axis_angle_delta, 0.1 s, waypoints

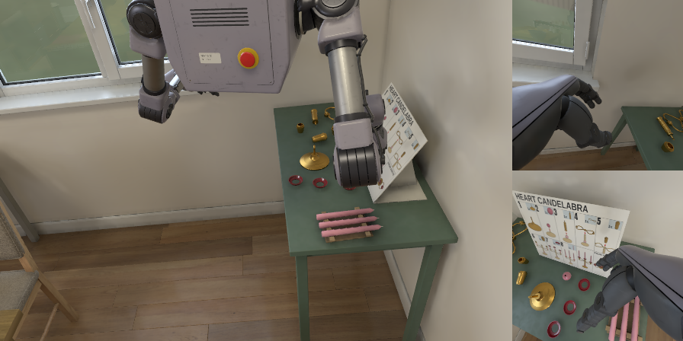R 241 -297 266, 36 55 -75, 26 -83 -49, 96, tips 15 -12 123, 26 105 124, 5 106 125, -16 106 122, -40 102 103. L 582 333 259, 30 -65 -69, -91 -42 0, 56, tips 15 -11 124, 24 -82 126, 5 -83 125, -11 -40 66, -27 -38 59. Base. Camera -863 -305 1033, 74 26 -62, 25 -96 -10

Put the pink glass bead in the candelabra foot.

right position: 0.0 0.0 0.0; rotation: -0.61 0.45 -0.65 0.7; thumb: 0.0 0.0 0.0; index: 0.0 0.0 0.0; ring: 0.0 0.0 0.0
left position: 0.0 0.0 0.0; rotation: 0.22 -0.93 -0.30 0.7; gripper: 5.6; thumb: 0.0 -0.1 0.0; index: 0.0 -0.1 0.0; middle: 0.0 0.1 0.0; ring: 0.0 0.0 -0.1; little: 0.0 0.0 0.0
base: -2.0 4.7 -12.1
